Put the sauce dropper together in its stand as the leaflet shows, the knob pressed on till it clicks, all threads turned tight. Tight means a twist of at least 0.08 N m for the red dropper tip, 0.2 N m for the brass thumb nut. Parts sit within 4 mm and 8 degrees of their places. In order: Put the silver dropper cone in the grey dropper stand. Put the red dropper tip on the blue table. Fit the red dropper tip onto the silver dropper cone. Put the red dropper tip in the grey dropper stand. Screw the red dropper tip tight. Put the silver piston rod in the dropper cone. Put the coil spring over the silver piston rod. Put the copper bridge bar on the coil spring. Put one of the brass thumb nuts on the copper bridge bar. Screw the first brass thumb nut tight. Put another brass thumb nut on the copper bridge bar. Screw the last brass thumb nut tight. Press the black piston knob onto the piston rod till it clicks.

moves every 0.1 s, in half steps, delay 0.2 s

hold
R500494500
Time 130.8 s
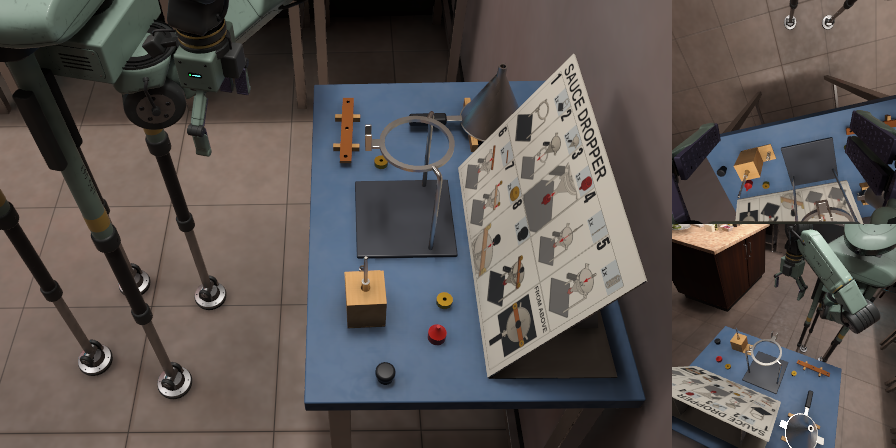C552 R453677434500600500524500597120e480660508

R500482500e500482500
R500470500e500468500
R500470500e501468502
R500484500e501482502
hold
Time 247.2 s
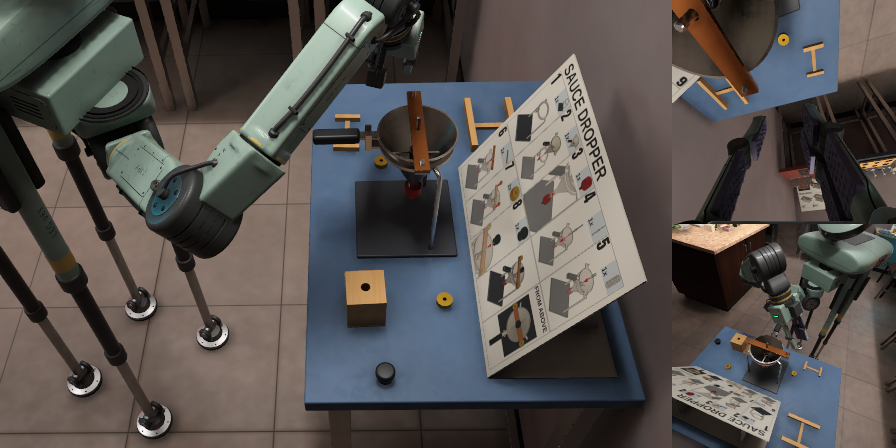C552 R514676470512581557407489535036e448676385

R495608540490548514505e480480498
R503620508474540517500e514496510
R508624480462532519500e540512518
R510626467457528521500e550508527
R509620465457526521500e551506531
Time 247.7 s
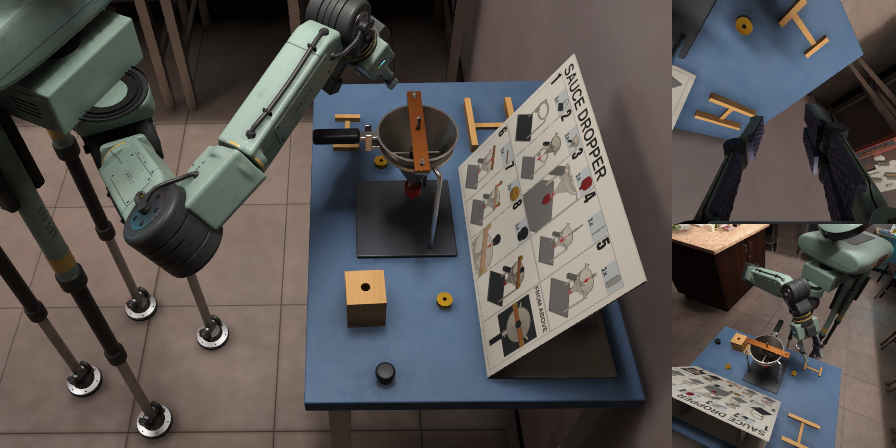C552 R512702481525586543432484572042e447676385

R507598470463522517500e545502531
R505564477474514511503e533506522
R500532487485506505500e519504512
hold
R500502500
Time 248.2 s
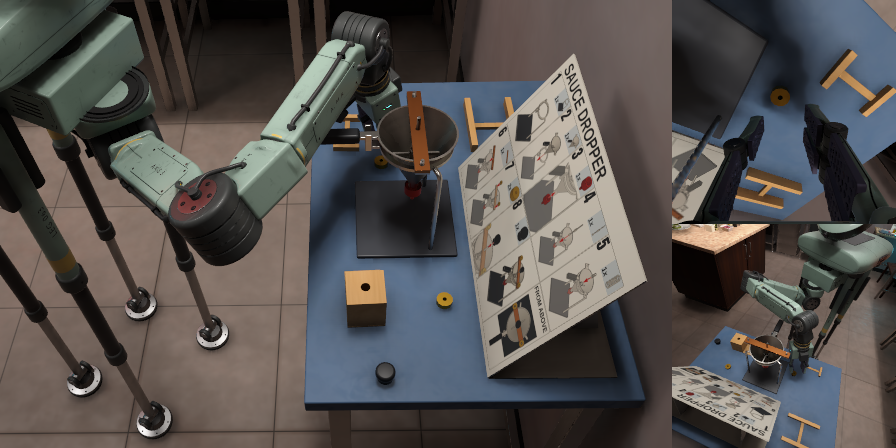C552 R514727473516598511448499586042e457678391

hold
hold
hold
R498516501
R499532503500502500500
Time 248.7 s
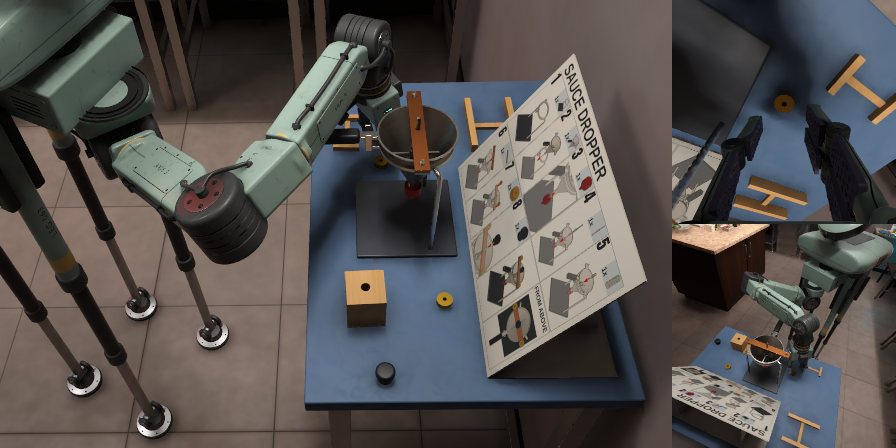C552 R514728473516598509448500586045e457678391

R501538502
R500536500
R500528500
R500520500
hold
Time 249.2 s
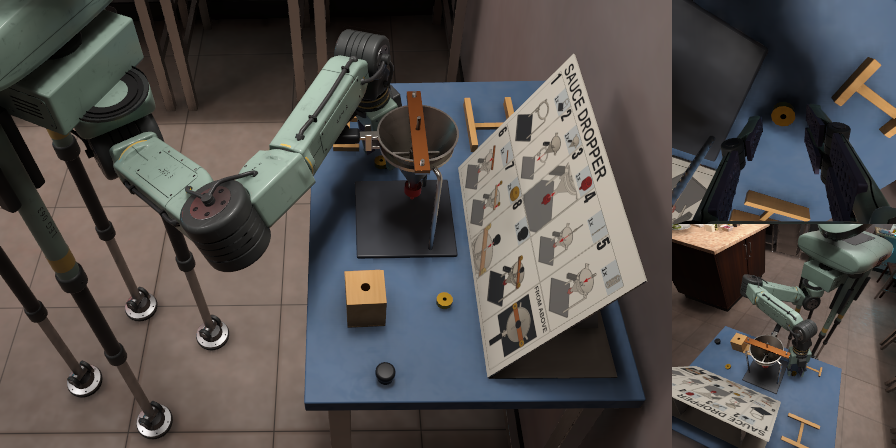C552 R514737473516598509449500586045e459682390

hold
R500498500500500500473
R500500500
hold
hold
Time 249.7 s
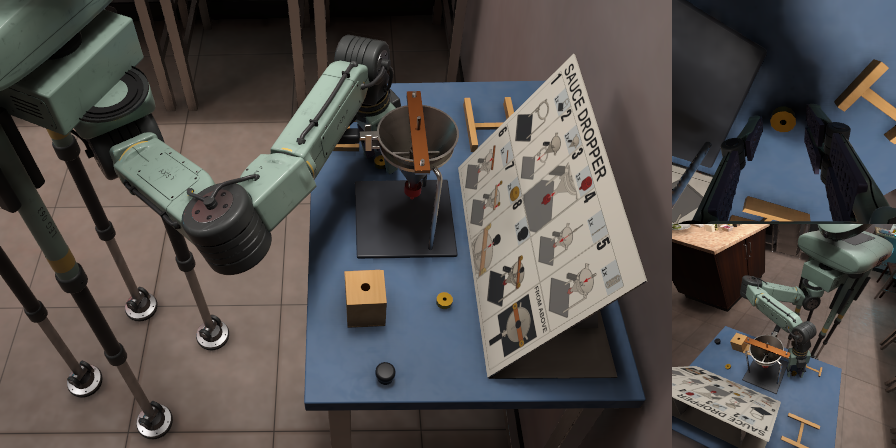C552 R514738473516598509449500586040e459683390

hold
hold
hold
hold
R500500500500500500493
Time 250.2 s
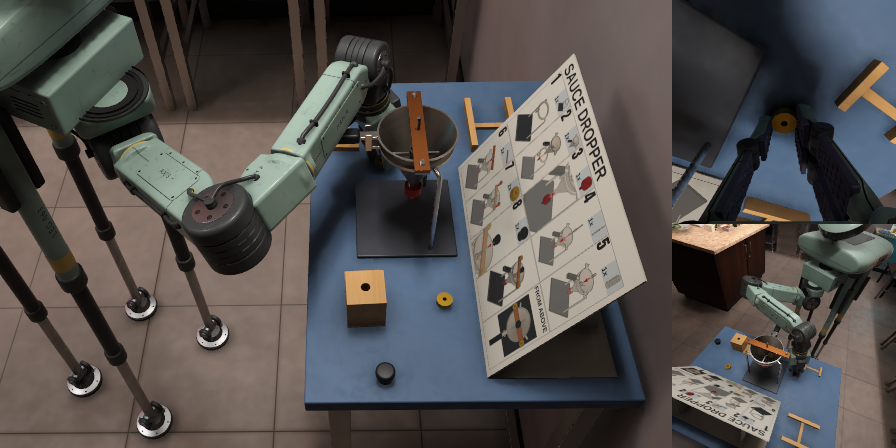C552 R514738473516598509449500586023e459683390

R500500500500500500504
hold
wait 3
R500478500e496488501
R500452500500496500500e493476504
R499424496500482500500e491476503
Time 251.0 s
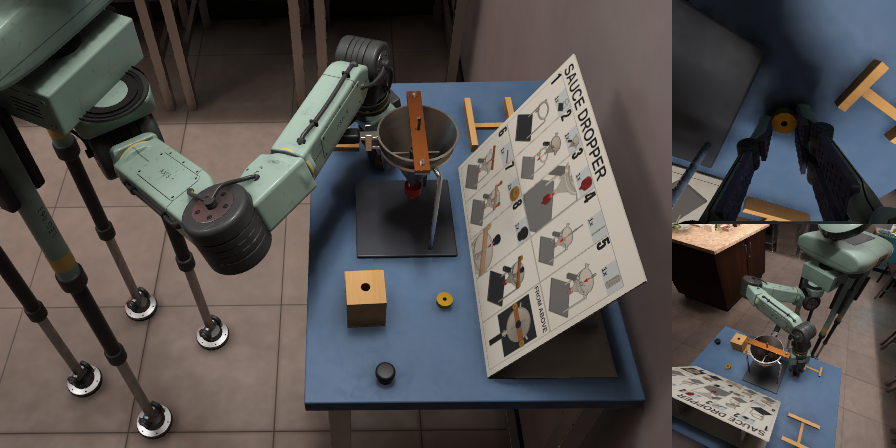C552 R514736473516598509449500586023e458682390

R497404491500464500500e492482501
R497392484500446500500e496488501
R498386482500432500500e503490508
R495384480501426502500e512490515
R495386480498426501500e519486523
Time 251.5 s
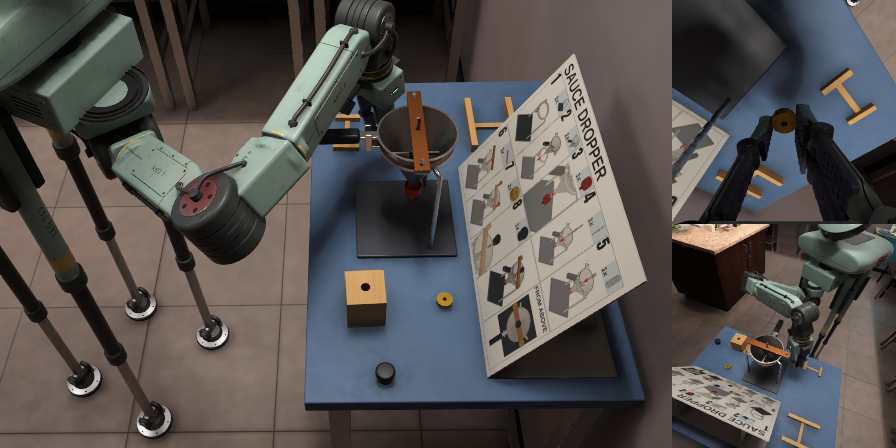C552 R513710471512598515420500561023e457677391

R498386482498424501500e526480531
R502392482498424501500e526472540
R523416481500430500500e519460544
R545444484500440500500e523464547
R551472489500456500500e523476543
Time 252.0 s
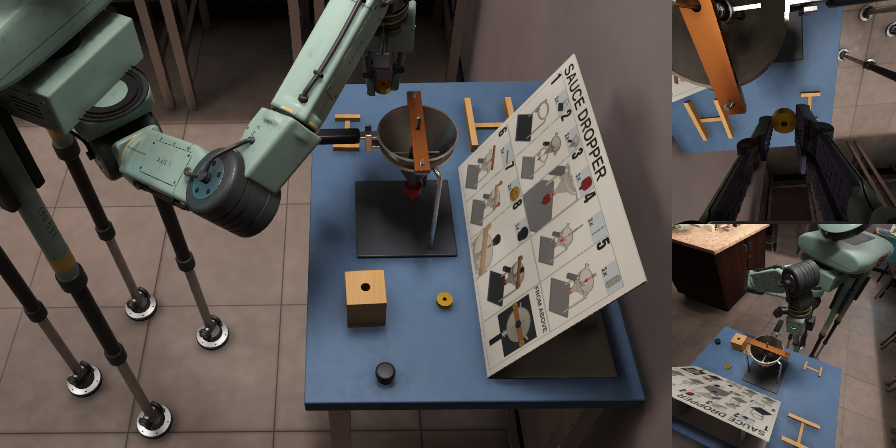C552 R514682465499598519400500497023e462671399

R547496495497474499500e517486532
R528504497499486498500e508492516
R511502501499496498500e501496504
hold
hold
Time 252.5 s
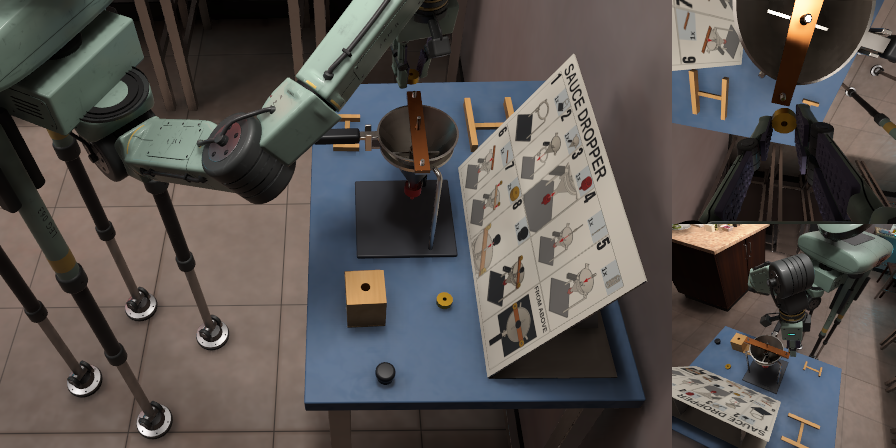C552 R523679464495598518403500474023e466667406

R503502490
R505504484
R506504481
R507504483
R503504490
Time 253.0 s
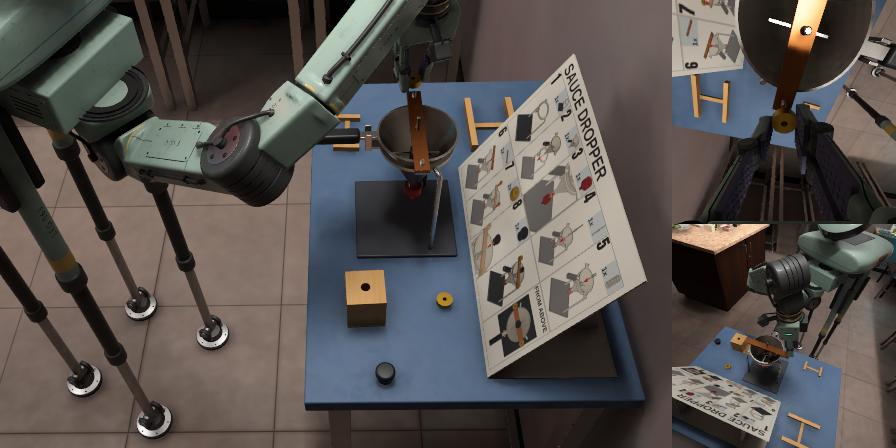C552 R524679461495598518403500474023e466668405

R501504497
R500508500e495498498
R500510500
R500506500
R500502500
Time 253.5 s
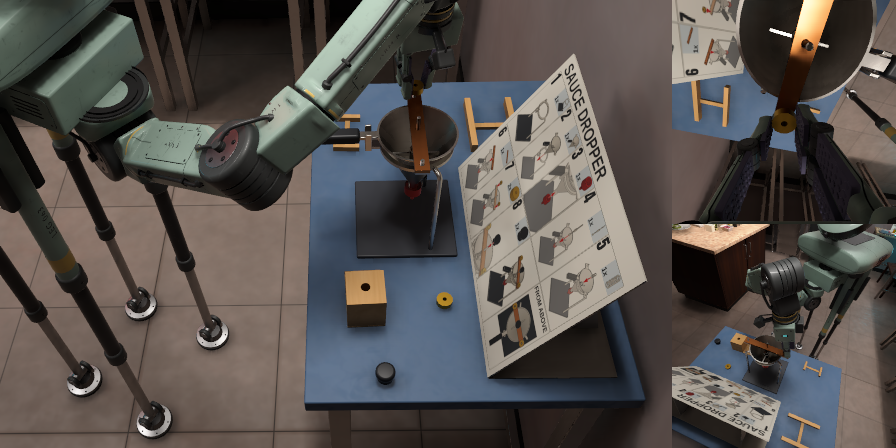C552 R525681460495598518403500474023e465668404

hold
hold
R500502500
R500504500500500500510
hold
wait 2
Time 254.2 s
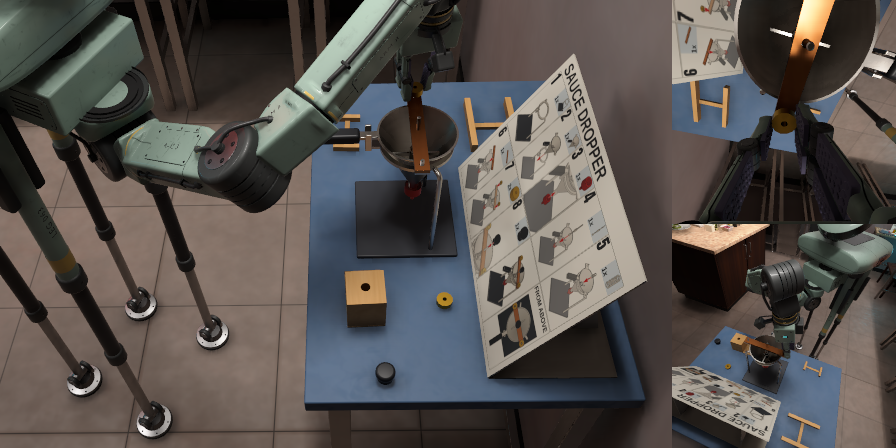C552 R525682460495598518403500474026e465669404

hold
hold
R500502500495500498500
R499504498488500496500
R499504498481500494500
R499504498477500495500
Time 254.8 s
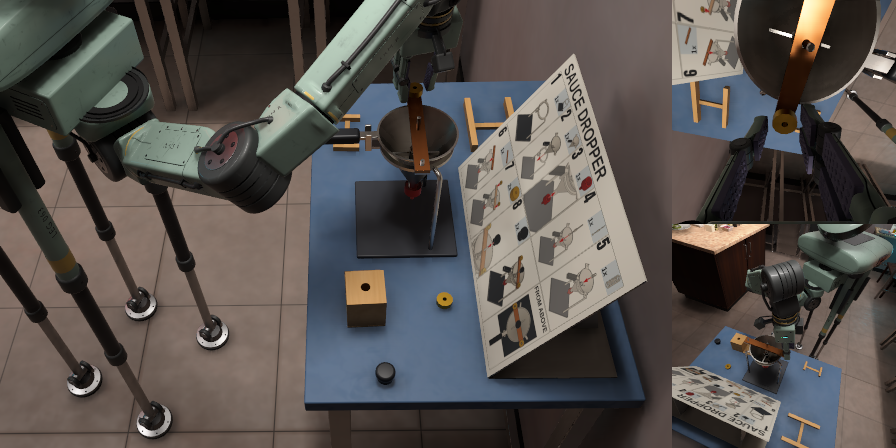C552 R525682460496599515403500474033e465668404

R500504500482500496500
R500502500488500496500e496484508
hold
hold
hold
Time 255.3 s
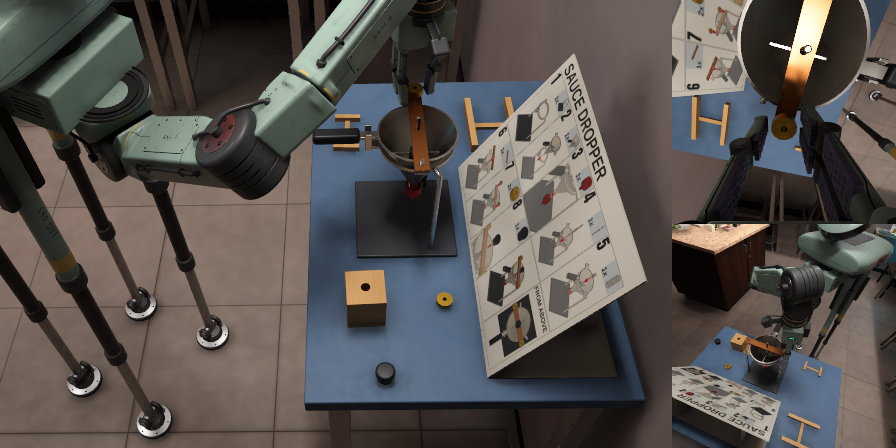C552 R525683459500600500403500474033e464664407

R500500500500500500484
hold
hold
hold
R500500500
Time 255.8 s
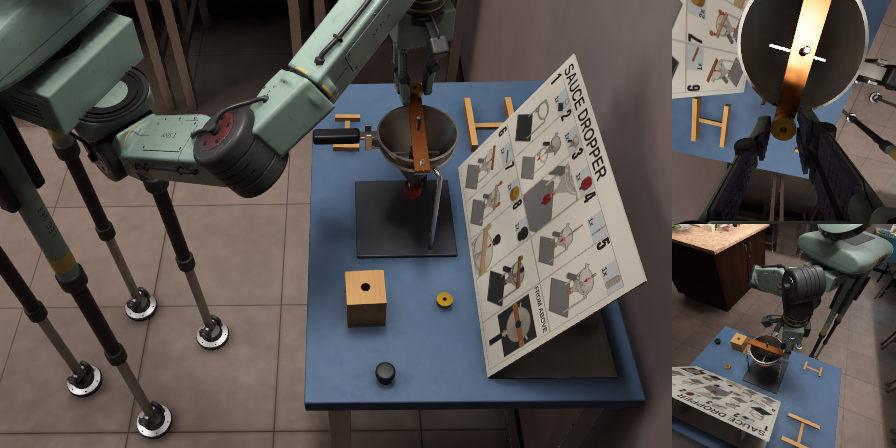C552 R525683459500600500403500474024e464664407

hold
R500500500500500500493
R500500500500500500504
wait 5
R500502500500504500500
R500502500500530500500
R500502500500562500500e485480501
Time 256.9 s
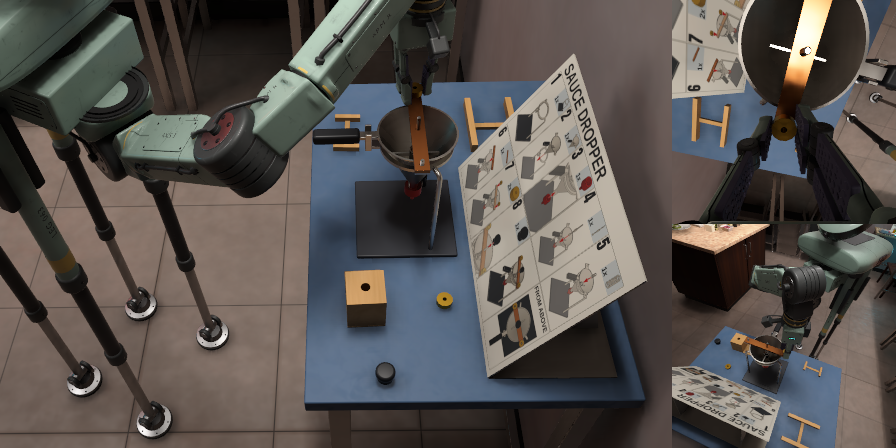C552 R525683459500600500403500475023e464664407

R500502500500588500500
R500502500500604500500
R500502500501608502500e493488504
R503502501501612502500
R503502501501612502500e501496502
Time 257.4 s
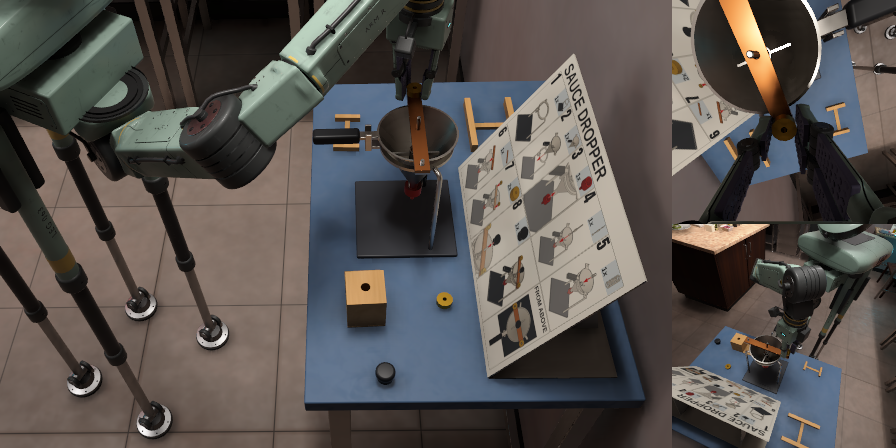C552 R524683459501600500415501553023e461659407

R502502499500612500500e506506498
R502502499500610500500
R502502499500610500500e502506499
R502500499500612500500
R504500499500612500500e502502499
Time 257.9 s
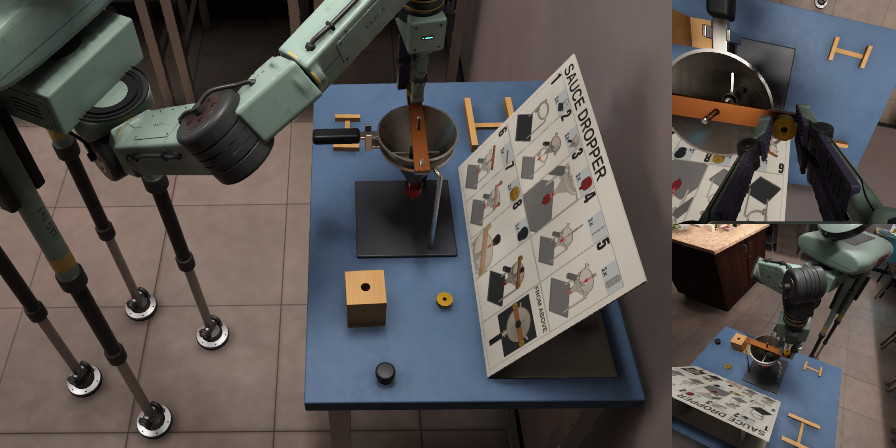C552 R524683460500600500502500600023e460658407

R503500497500612500500e501502497
R501502497499612498500e501504497
R501502497499614498500e502504499
R501502497500612500500e500500500
R501502497500610500500e500498500
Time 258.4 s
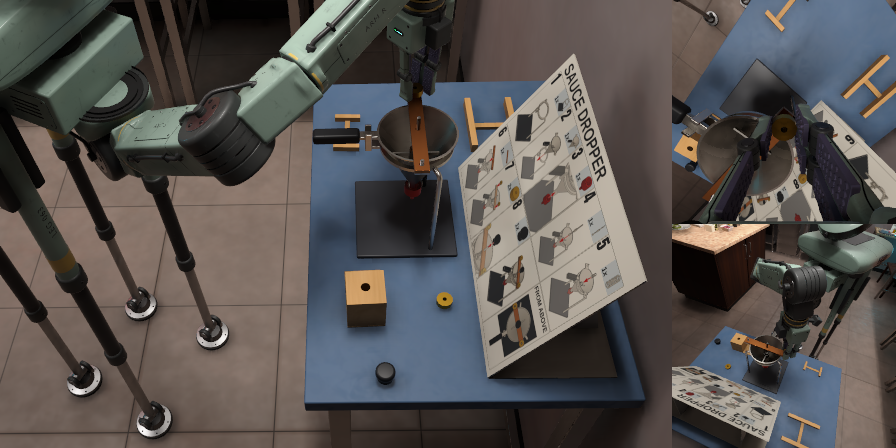C552 R525683460500600500587500549023e461659407

R501502496498608501500e498496501
R501502496499590503500
R501500496501566502500
R501500496501538502500
hold
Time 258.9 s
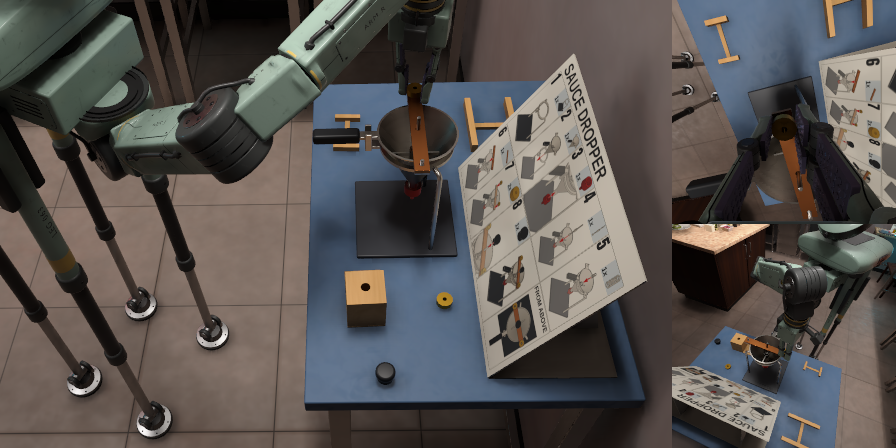C552 R525683460500600500594500465023e459657408

hold
R499502496498500501510
hold
R499500498
hold
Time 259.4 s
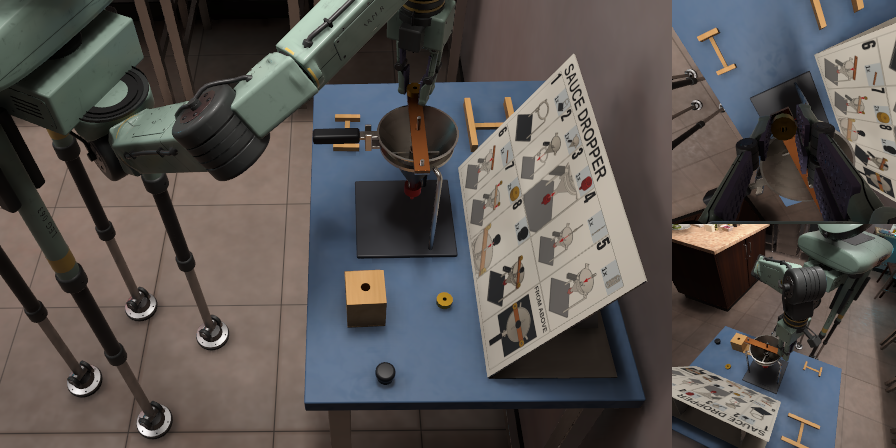C552 R525683459500600500591500459031e459656408

R500500500500492500500
R500500500500464500500
R500500500500434500500
R500500500500408500500e520526495
R500500500500396500500
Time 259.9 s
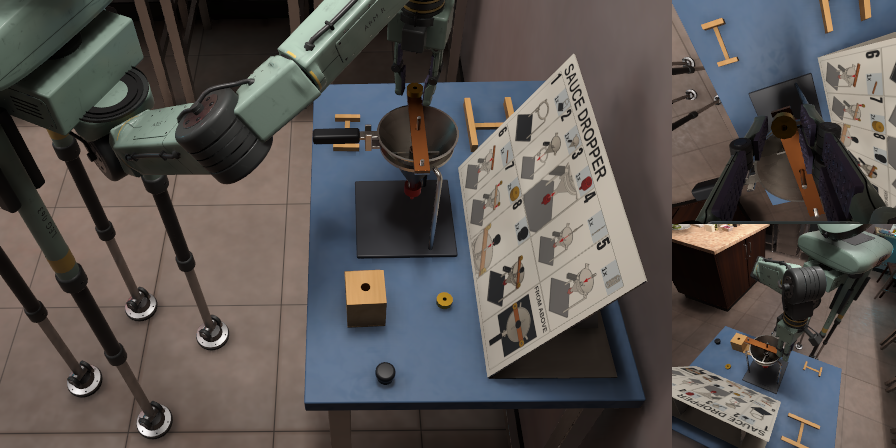C552 R525683459500600500599500484033e461659407

R500500500500392500500e519524500
R500500500500388500500e511512501
R500500500500390500500e503502501
R501500502500388500500e501500502
R500500500500390500500e501498502
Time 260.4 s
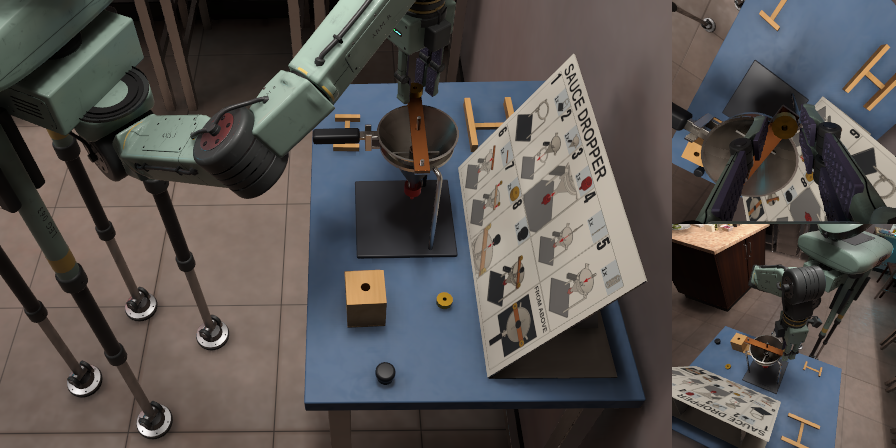C552 R525683459500600500566500575033e464664406

R500500500500390500500e501498502
R500500500500388500500e501498502
R500500500500388500500e500500500
R500498500500388500500e500498500
R500500500500390500500e500500500
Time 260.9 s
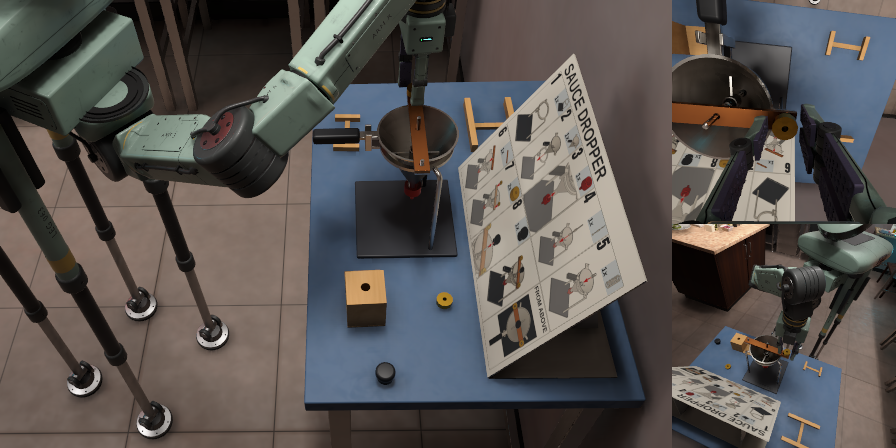C552 R525683459500600500468500595033e464664407

R500500500499388498500e500500500
R500500500499390498500e500500500
R500500500500388500500e500498500
R500500500500390500500e501498502
R500500500500390500500e501500502
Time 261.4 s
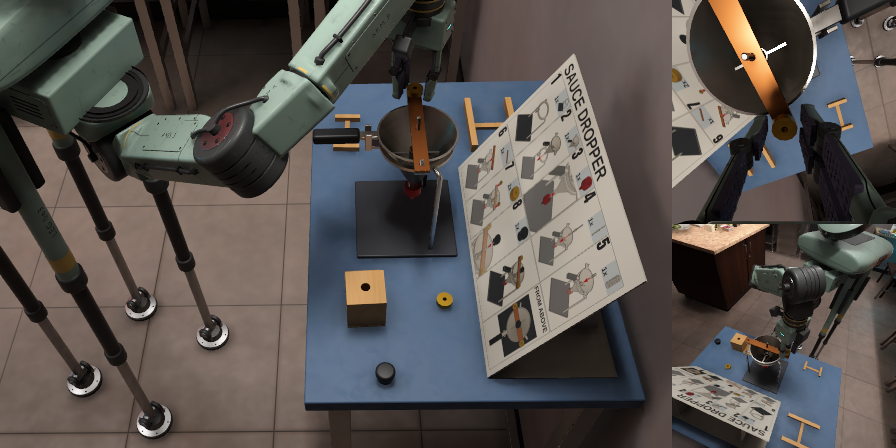C552 R525683459500600500402500521033e464664407

R500500500500388500500e500500500
R500498500500390500500e500498500
R500500500500388500500e500498500
R500500500500388500500e500500500
R500500500500388500500e500500500
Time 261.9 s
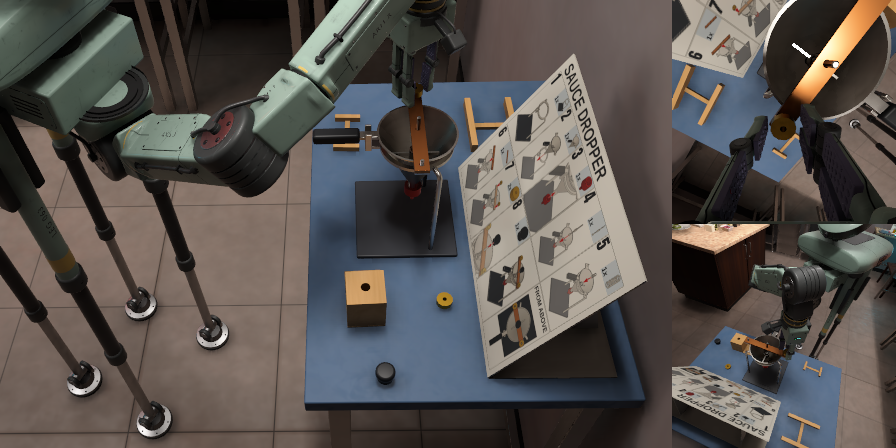C552 R525683459500600500431500427033e464664407

R500500500500390500500e498500501
R500500500500392500500e498500501
R500500500500404500500e500500500
R500500500500428500500e500500500
R500500500500458500500
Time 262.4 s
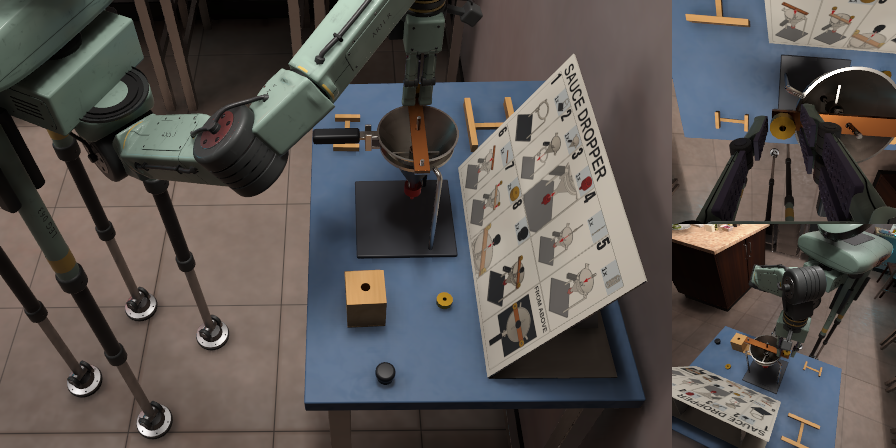C552 R525683459500600500523500403033e464664407

hold
hold
hold
R500500500500500500484
hold
hold
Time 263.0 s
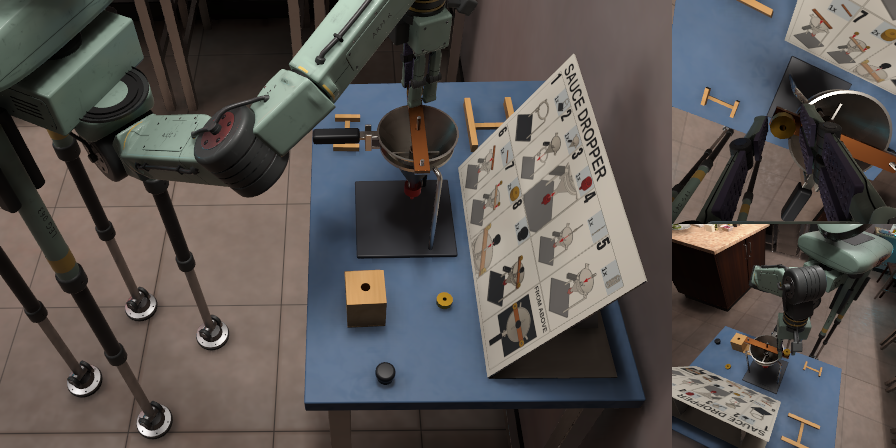C552 R525683459500600500541500409033e464664407

hold
hold
hold
R502500499500518500500
R502500499500552500500e487482500
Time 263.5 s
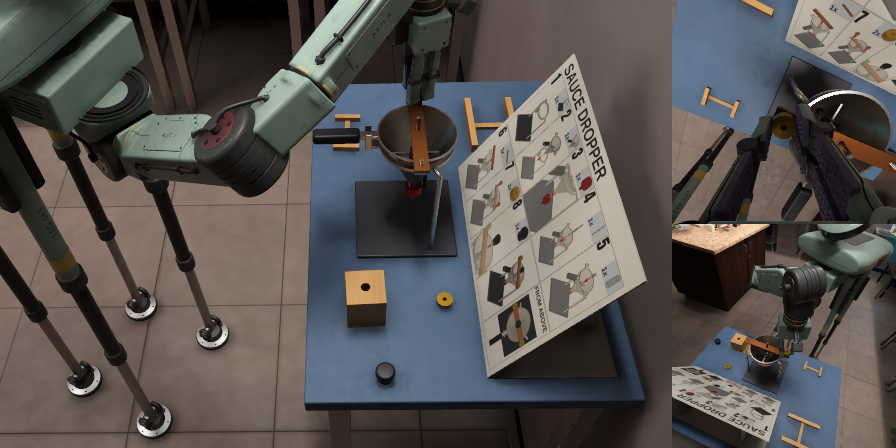C552 R525683460500600500541500409023e465664407

R502500499500582500500
R502500499500602500500e475468502
R501500497500610500500e484480501
R501500497500610500500
R501502497500614500500e502502499
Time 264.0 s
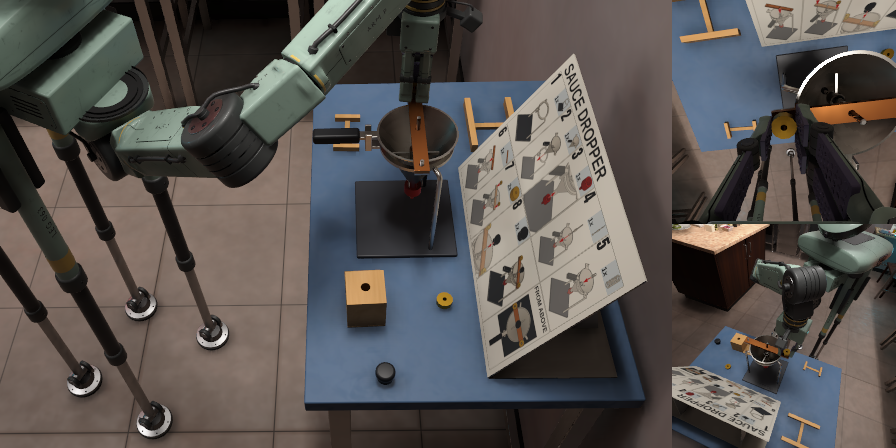C552 R525683460500600500469500405023e461659407

R501502497498614501500e504506499
R501502497498614501500e503504501
R501502497498614501500e498498501
R501502497500612500500e498496501
R499502498500612500500e502502499
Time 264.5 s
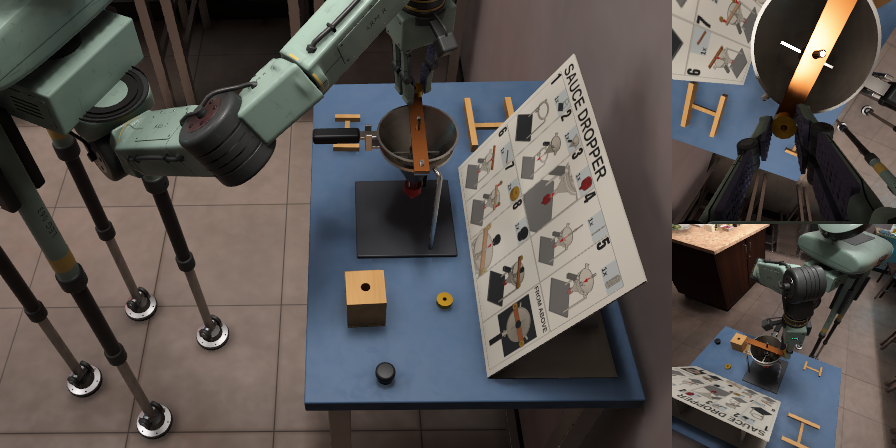C552 R525683460500600500402500479023e461659407

R499502498499612503500
R499502498501612502500e504504501
R499502498500612500500
R499502498501610502500e502500499
R499502498501614502500e502502499
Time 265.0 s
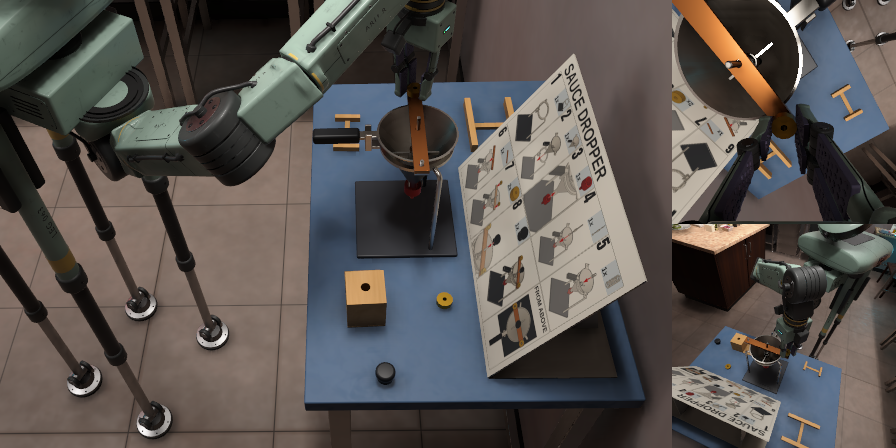C552 R525683460501600500432500573023e460658407

R499502498501614502500e502502499
R499502498501610502500e504506499
R499502498501612502500
R497502499500612500500e500500500
R497502499500614500500
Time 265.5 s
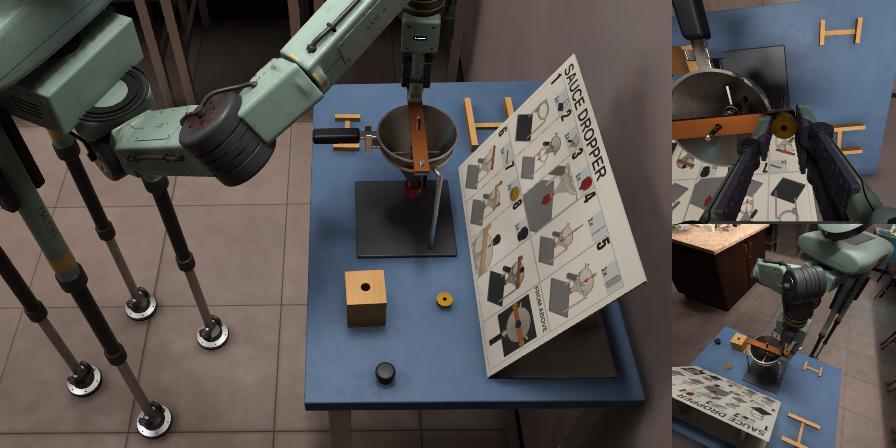C552 R525683460500600500529500596023e460658407

R499502498501610502500e504504499
R499502498501608502500e506508498
R500502500500612500500e504506499
R500502500500614500500
R500502500500604500500
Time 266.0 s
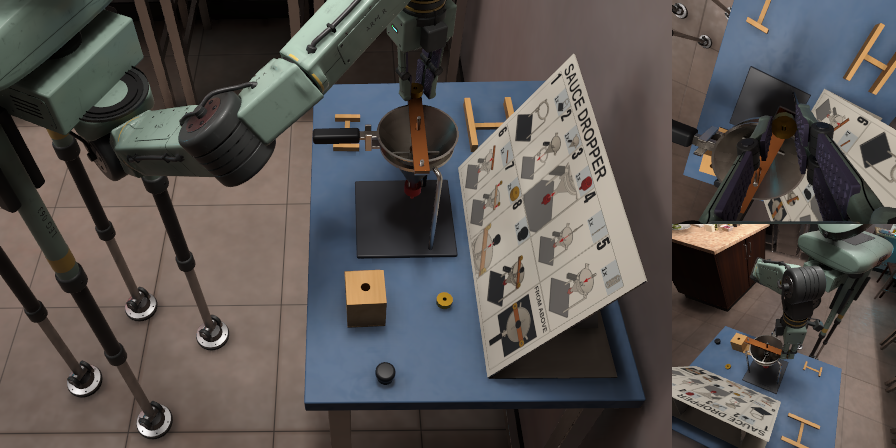C552 R525683459500600500597500524023e461659407

R500502500500584500500e492488503
R500502500501556502500
R500502500501528502500
hold
hold
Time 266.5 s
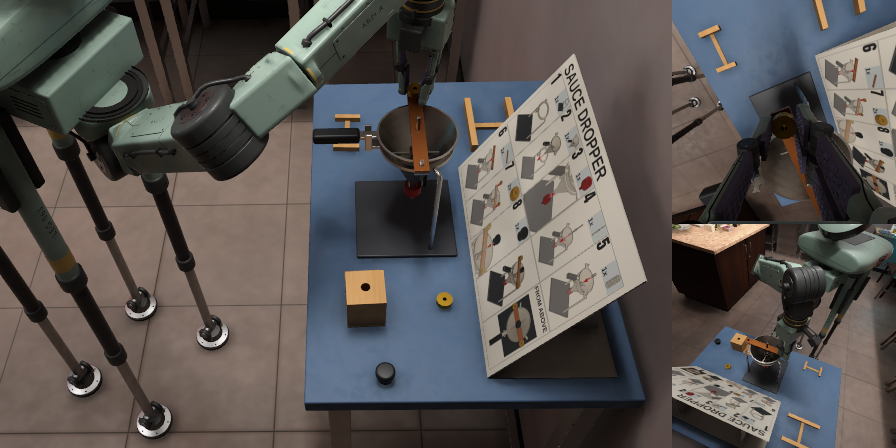C552 R525683459500600500591500459023e459656408

R500502500500498500510
hold
hold
hold
R500498500500494500500
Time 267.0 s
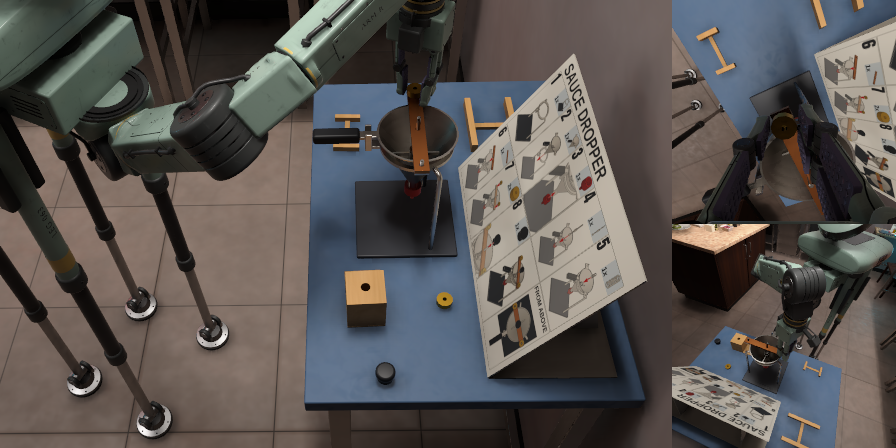C552 R525684459500600500591500460034e458656408

R500498500500466500500
R500500500500434500500
R500502500500408500500
R500502500498396501500
R501500502498388501500e520524502
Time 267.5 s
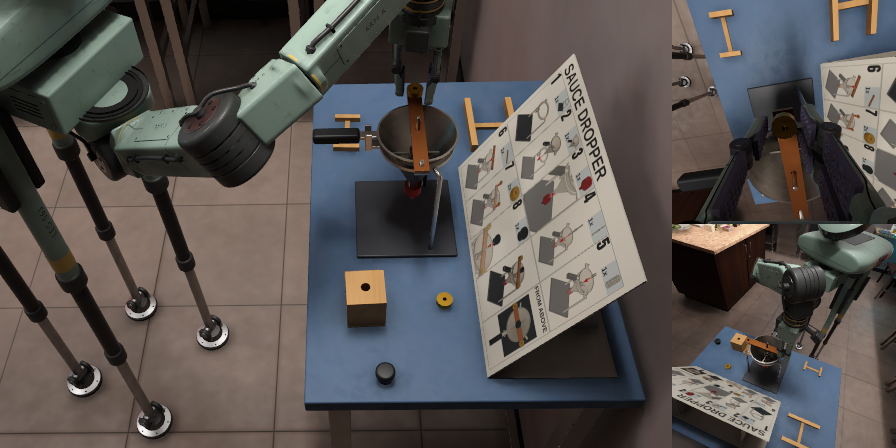C552 R525683459500600500600500501033e462661406

R501500502500390500500e507508502
R498500501500388500500e503502501
R498500501500388500500e503500501
R500500500500386500500e503500501
R500500500500388500500e501498502
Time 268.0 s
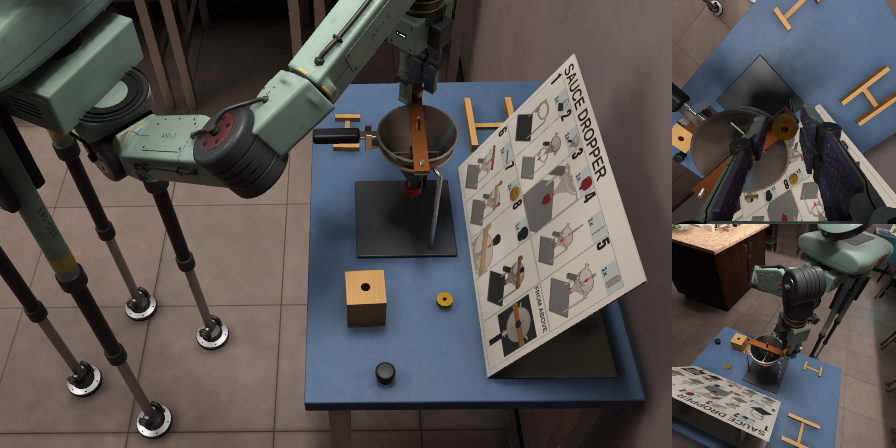C552 R525683460500600500550500587033e464664406

R500500500500390500500e500498500
R500500500500388500500e500498500
R500500500500386500500e500500500
R500500500500390500500e501500502
R500500500500388500500e500500500
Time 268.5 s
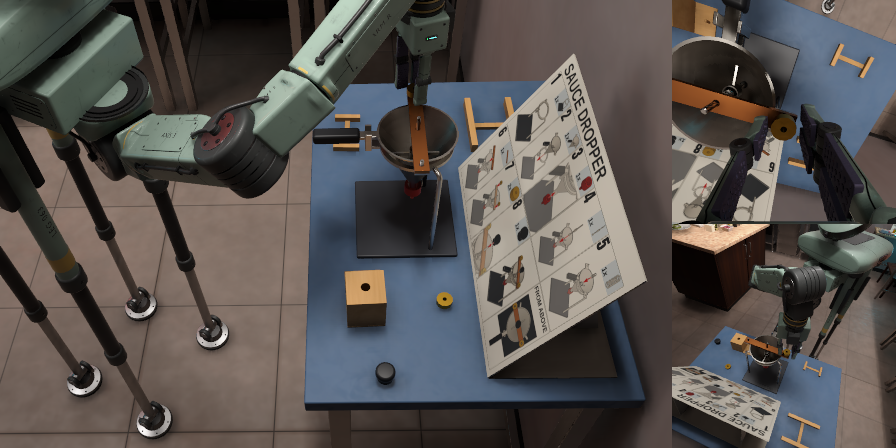C552 R525683460500600500450500587033e464664406

R500500500500388500500e500500500
R500500500500388500500e498500501
R500500500500388500500e498500501
R500500500500390500500e499500498
R500500500500390500500e499500498
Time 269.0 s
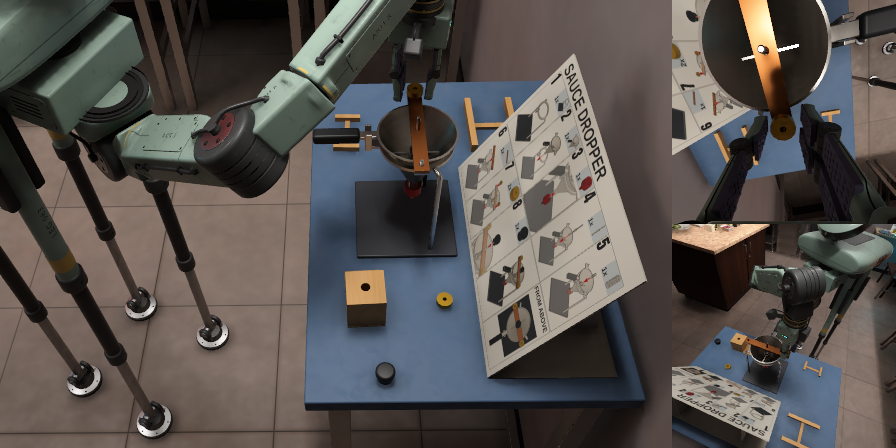C552 R525683459500600500400500500033e464664407

R500500500500390500500e497500499
R500500500500388500500e498500501
R500500500500388500500e500500500
R500500500500386500500e499500498
R500500500502388499500e499500498
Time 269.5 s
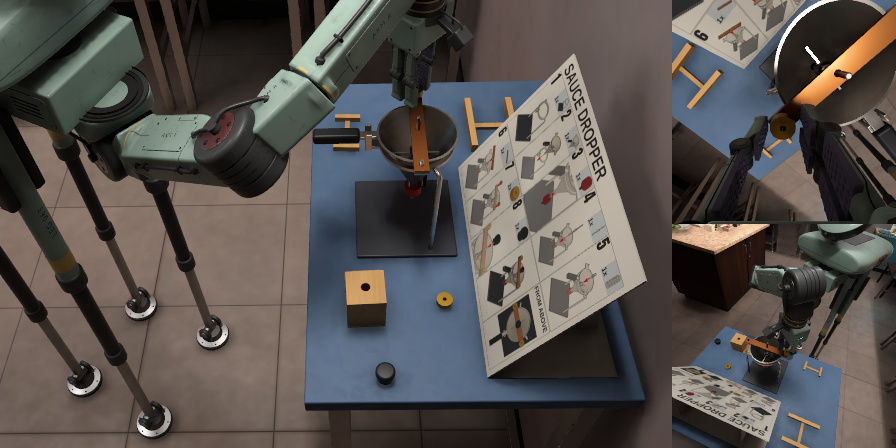C552 R524683459500600500447500415033e464664407

R500500500502394499500e500500500
R500500500500404500500e500500500
R500500500500426500500e501498502
R500500500500458500500
hold
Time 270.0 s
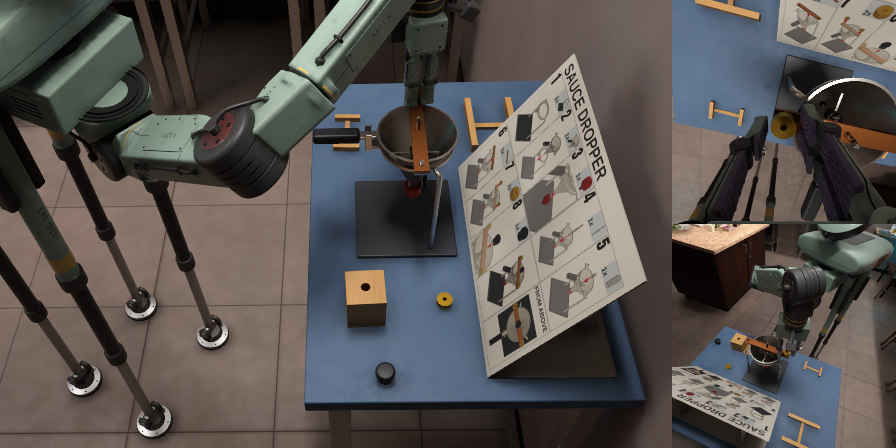C552 R525683460500600500535500406033e464664407

hold
hold
R500500500500500500484
hold
hold
hold
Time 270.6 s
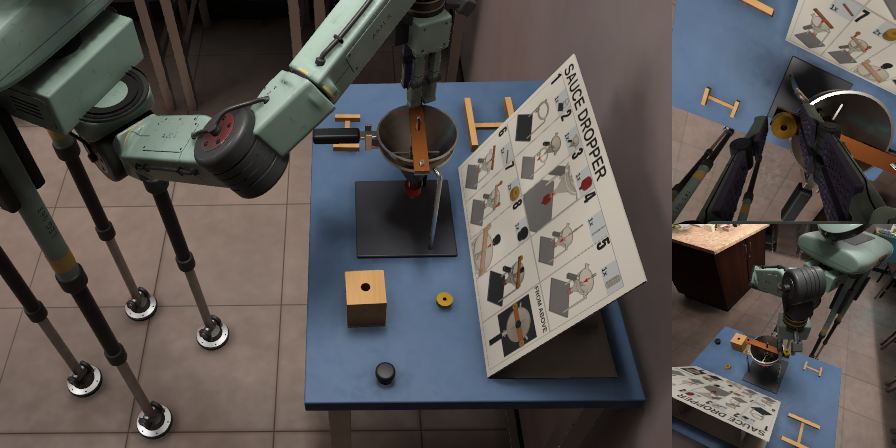C552 R525683459500600500541500409028e465664407

hold
hold
R500500500500518500493
R500500500500552500500e487482500
R500500500500582500500
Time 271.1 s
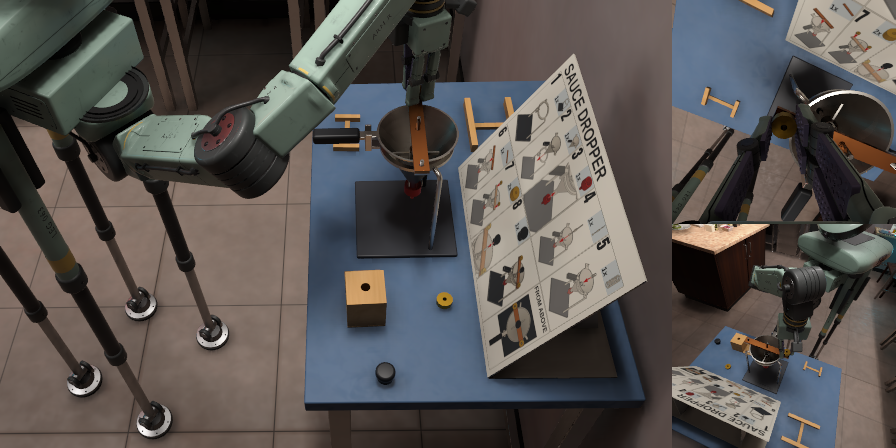C552 R524683459500600500536500407023e464664407

R502500499500600500500e478468503
R502500499500608500500e486482503
R502500499500610500500
R502500499498612501500e503502501
R501500497498610501500
